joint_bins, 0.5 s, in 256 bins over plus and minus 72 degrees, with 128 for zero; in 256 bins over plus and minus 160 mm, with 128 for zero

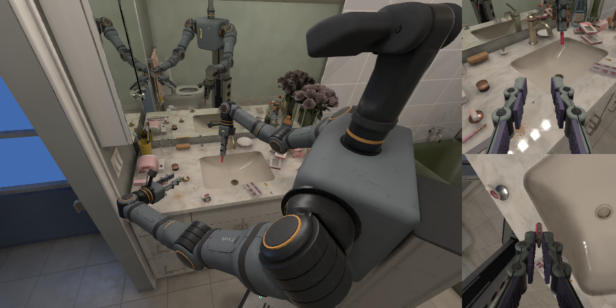R joints 42 21 55 34 -107 159, 575 -328 190, -9 32 -94, 20 -92 -34, 7. L joints 41 -2 39 74 -81 80, 623 -25 218, 8 -96 -27, -100 -8 -3, 30. Torso joints 890. Camera 94 393 865, 40 -67 -62, -84 -54 4

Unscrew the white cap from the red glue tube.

148 104 112 101 130 129 11 131 130 130 129 128 133 73 128
